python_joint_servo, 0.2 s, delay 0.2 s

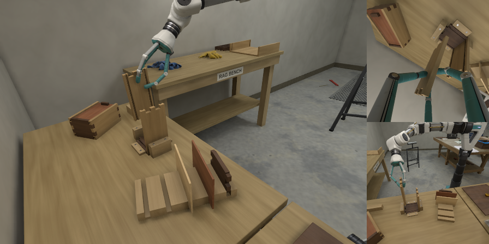R joints 66 86 -74 72 118 -43 -131, 593 -724 1040, 69 15 -71, -22 98 0, 21, tips 0 -7 198, 18 13 200, -19 12 198. Torso joints 457. Base. Camera 773 -12 1266, -37 -79 -49, -89 46 -6
arm.servo_j([1.151, 1.504, -1.285, 1.256, 2.063, -0.759, -2.281])
arm.gripper.move(0.021)
arm.move_thumb(0.000, -0.007, 0.198)
arm.move_index(0.018, 0.013, 0.200)
arm.move_middle(-0.019, 0.012, 0.198)
torso.move(0.457)
base.move(0.000, 0.000, 0.000)

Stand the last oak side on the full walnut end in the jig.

arm.servo_j([1.046, 1.523, -1.317, 1.278, 2.226, -0.544, -2.370])
arm.gripper.move(0.006)
arm.move_thumb(0.000, 0.013, 0.190)
arm.move_index(0.014, -0.001, 0.196)
arm.move_middle(-0.013, -0.002, 0.195)
